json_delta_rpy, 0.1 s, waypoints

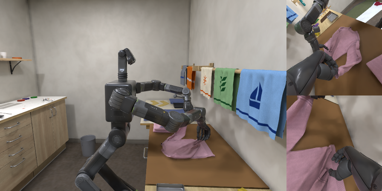R 551 54 852, -17 -17 -97, 68 69 -24, 29, tips 15 25 124, 21 69 125, 4 69 125, -13 70 121, -28 72 110. L 485 251 947, 1 5 -100, 0 100 5, 0, tips 14 -44 122, 21 -55 125, 4 -54 124, -12 -51 121, -27 -52 109. Base. Camera 209 -1154 1390, -6 98 -18, 100 6 -1

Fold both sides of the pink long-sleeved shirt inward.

{"right": {"position": {"x": 0.5, "y": -1.5, "z": 15.6}, "rotation": {"roll": 1.9, "pitch": -1.5, "yaw": 1.0}, "grip": 0.35, "thumb": {"thumb_x": 0.0, "thumb_y": -4.0, "thumb_z": 0.0}, "index": {"index_x": 0.0, "index_y": 3.0, "index_z": 0.0}, "middle": {"middle_x": 0.0, "middle_y": 3.0, "middle_z": 0.0}, "ring": {"ring_x": 0.0, "ring_y": 3.0, "ring_z": 0.0}, "little": {"little_x": 0.0, "little_y": 3.0, "little_z": 0.0}}, "left": {"position": {"x": -0.2, "y": -0.6, "z": -0.4}, "thumb": {"thumb_x": 2.0, "thumb_y": -7.0, "thumb_z": -2.2}, "index": {"index_x": -0.2, "index_y": 6.2, "index_z": -2.4}, "middle": {"middle_x": -0.4, "middle_y": 1.3, "middle_z": -1.2}, "ring": {"ring_x": 0.0, "ring_y": 0.1, "ring_z": 0.0}, "little": {"little_x": 0.1, "little_y": 0.0, "little_z": 0.0}}, "base": {"forward": -0.3, "left": -0.1, "turn_left": 0.0}}
